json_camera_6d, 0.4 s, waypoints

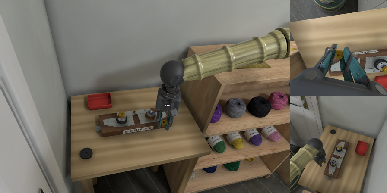R 73 99 816, -7 74 66, -98 -16 7, 21. Base. Camera 1512, 7 -75 -66
{"arm": {"position": [0.073, 0.099, 0.816], "rotation": [-0.164, 0.649, -0.743, -0.984, -0.163, 0.074], "gripper": 0.021}, "base": [0.000, 0.000, 0.000]}

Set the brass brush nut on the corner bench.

{"arm": {"position": [0.085, 0.145, 0.827], "rotation": [-0.758, 0.392, -0.521, -0.648, -0.539, 0.538], "gripper": 0.012}, "base": [0.000, 0.000, 0.000]}
